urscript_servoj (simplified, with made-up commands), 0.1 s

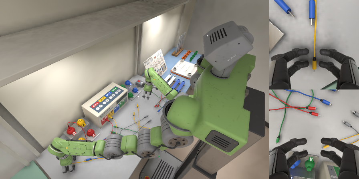R joints 8 -27 74 67 118 150 6, 443 -248 101, 0 0 -100, -26 97 0, 33, tips 18 -25 131, 18 24 131, -18 24 130, -18 -25 131. L joints 32 34 23 30 34 -106 -43, 557 489 1, 0 0 -100, -71 71 0, 25, tips 18 21 130, 18 -20 130, -18 -21 130, -18 20 131. Torso joints 719. Base. Camera 59 535 977, 41 -61 -68, -82 -58 3
right: servoj([0.1398, -0.4740, 1.2862, 1.1636, 2.0662, 2.6094, 0.0971])
right: rq_move(188)
right: set_thumb([0.018, -0.025, 0.131])
right: set_index([0.018, 0.024, 0.131])
right: set_middle([-0.018, 0.024, 0.130])
right: set_ring([-0.018, -0.025, 0.131])
left: servoj([0.5509, 0.5960, 0.3965, 0.5322, 0.5889, -1.8499, -0.7498])
left: rq_move(205)
left: set_thumb([0.018, 0.021, 0.130])
left: set_index([0.018, -0.020, 0.130])
left: set_middle([-0.018, -0.021, 0.130])
left: set_ring([-0.018, 0.020, 0.131])
set_torso([0.719])
set_base([0.000, 0.000, 0.0000])

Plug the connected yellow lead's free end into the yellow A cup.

right: servoj([0.1389, -0.4728, 1.2858, 1.1625, 2.0657, 2.6095, 0.0978])
right: rq_move(187)
right: set_middle([-0.018, 0.025, 0.130])
left: servoj([0.5494, 0.6125, 0.3649, 0.5220, 0.5702, -1.8109, -0.7671])
left: rq_move(217)
left: set_thumb([0.018, 0.018, 0.130])
left: set_index([0.018, -0.015, 0.130])
left: set_middle([-0.018, -0.016, 0.130])
left: set_ring([-0.018, 0.015, 0.131])
set_base([0.000, 0.000, -0.0002])
